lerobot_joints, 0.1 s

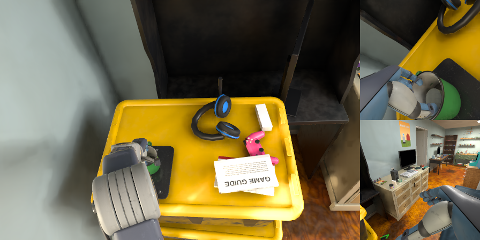R joints -17 -19 -24 135 65 48 -40, 507 -23 1403, -10 76 -65, 99 16 3, 81, tips 13 -10 103, 18 89 104, 3 90 105, -11 90 102. L joints 106 40 -8 101 79 16 -92, 28 696 1117, 0 0 -100, 4 -100 0, 29, tips 12 -11 105, 12 -68 105, 5 -37 53, -8 -36 47. Torso joints 736. Camera 274 219 1963, -12 60 -79, 99 4 -12
{"right_j1.pos": -17.2, "right_j2.pos": -19.3, "right_j3.pos": -24.3, "right_j4.pos": 135.4, "right_j5.pos": 64.6, "right_j6.pos": 48.1, "right_j7.pos": -40.1, "right_grip.pos": 100, "right_thumb_x.pos": 12.5, "right_thumb_y.pos": -10.3, "right_thumb_z.pos": 103.3, "right_index_x.pos": 17.8, "right_index_y.pos": 89.0, "right_index_z.pos": 104.3, "right_middle_x.pos": 3.3, "right_middle_y.pos": 89.6, "right_middle_z.pos": 105.3, "right_ring_x.pos": -10.6, "right_ring_y.pos": 89.9, "right_ring_z.pos": 102.2, "left_j1.pos": 106.0, "left_j2.pos": 39.9, "left_j3.pos": -7.8, "left_j4.pos": 101.2, "left_j5.pos": 78.9, "left_j6.pos": 16.1, "left_j7.pos": -91.7, "left_grip.pos": 36, "left_thumb_x.pos": 12.1, "left_thumb_y.pos": -10.8, "left_thumb_z.pos": 104.5, "left_index_x.pos": 12.5, "left_index_y.pos": -67.7, "left_index_z.pos": 105.4, "left_middle_x.pos": 5.3, "left_middle_y.pos": -37.2, "left_middle_z.pos": 53.1, "left_ring_x.pos": -8.4, "left_ring_y.pos": -35.9, "left_ring_z.pos": 47.1, "t1.pos": 735.6}

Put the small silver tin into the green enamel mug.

{"right_j1.pos": -17.2, "right_j2.pos": -19.3, "right_j3.pos": -24.3, "right_j4.pos": 135.4, "right_j5.pos": 64.6, "right_j6.pos": 48.1, "right_j7.pos": -40.1, "right_grip.pos": 100, "right_thumb_x.pos": 12.5, "right_thumb_y.pos": -10.3, "right_thumb_z.pos": 103.3, "right_index_x.pos": 17.8, "right_index_y.pos": 89.0, "right_index_z.pos": 104.3, "right_middle_x.pos": 3.3, "right_middle_y.pos": 89.6, "right_middle_z.pos": 105.3, "right_ring_x.pos": -10.6, "right_ring_y.pos": 89.9, "right_ring_z.pos": 102.2, "left_j1.pos": 106.0, "left_j2.pos": 39.9, "left_j3.pos": -7.8, "left_j4.pos": 101.2, "left_j5.pos": 78.9, "left_j6.pos": 16.1, "left_j7.pos": -91.8, "left_grip.pos": 37, "left_thumb_x.pos": 12.2, "left_thumb_y.pos": -10.8, "left_thumb_z.pos": 104.5, "left_index_x.pos": 12.5, "left_index_y.pos": -67.4, "left_index_z.pos": 105.3, "left_middle_x.pos": 5.3, "left_middle_y.pos": -36.2, "left_middle_z.pos": 57.1, "left_ring_x.pos": -8.3, "left_ring_y.pos": -34.9, "left_ring_z.pos": 51.1, "t1.pos": 735.7}
